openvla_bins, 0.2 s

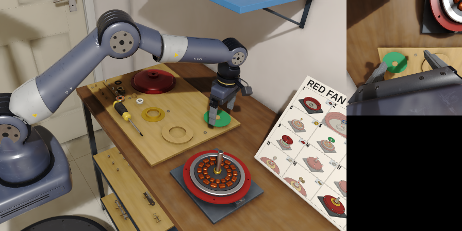R 163 -8 1023, -4 78 62, -63 46 -62, 104. Base. Camera 715, 3 -78 -62

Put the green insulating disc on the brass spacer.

133 122 165 128 128 128 255 128 128 128
